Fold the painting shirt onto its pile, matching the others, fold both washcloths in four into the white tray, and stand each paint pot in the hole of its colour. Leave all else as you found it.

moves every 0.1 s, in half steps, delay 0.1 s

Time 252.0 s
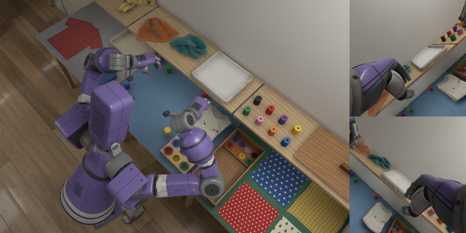C562 R526768401517595526552469580027t515526624i521567625m504568626r487568621e539779322 L476767453526595517420531449027t515474625i521432626m504432625r487432621e403779470

B501540501
B502541501
B502541501
B501542502
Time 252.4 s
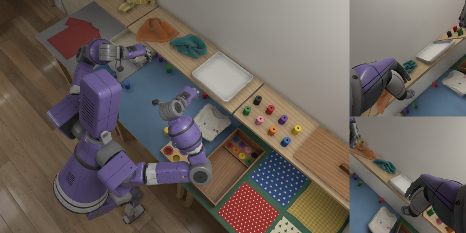C562 R513768415516595526552469580027t515526624i521567625m504568626r487568621e526779338 L463767468526595517420531448027t515474625i521432626m504432625r487432621e389779485

B501542502
B501542502
B501542501
B501541501
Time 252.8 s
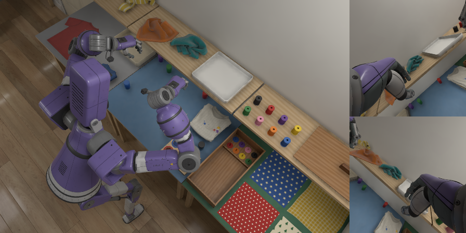C562 R503768427516595526551469580027t515526624i521567625m504568626r487568621e517779348 L453767479526595517420531448027t515474625i521432626m504432625r487432621e380779494

B501539502
B501537502
B501536502
B501533501
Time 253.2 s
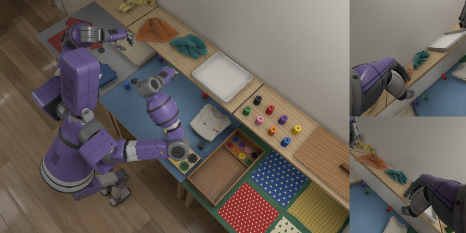C562 R492768439516595526551469580027t515526624i521567625m504568626r487568621e506779360 L442767491526595517421531448027t515474625i521432626m504432625r487432621e368779506

B501531501
B501529501
B501527501
B501524501
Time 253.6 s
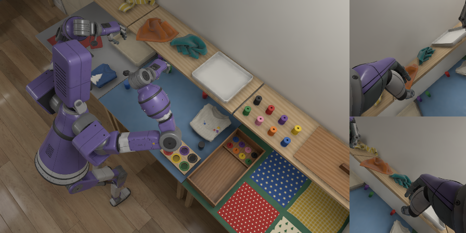C562 R483768449516595526551469580027t515526624i521567625m504568626r487568621e498779370 L433767501525595517421531447027t515474625i521432626m504432625r487432621e359779516

B501521501
B500517501
B500514500
B500511500
